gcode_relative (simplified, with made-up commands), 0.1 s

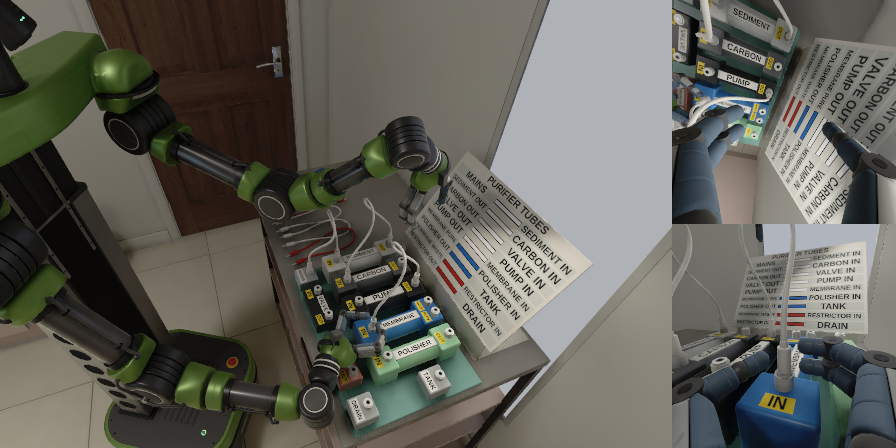R 700 6 956, 66 74 11, 74 -67 8, 28, tips 0 -23 130, 12 21 130, -12 22 130. L 780 185 1167, 10 8 -99, 66 74 13, 86, tips 0 52 146, 12 -51 146, -12 -51 146. Base. Camera 696 -499 1757, -13 70 -70, 98 19 1

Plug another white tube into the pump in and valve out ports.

T1 G91 G1 X-7.1 Y-7.4 Z0.7 A0.0 B0.0 C0.0 S27.7
T2 G91 G1 X-0.4 Y0.1 Z0.2 A0.0 B0.0 C0.0 S85.8
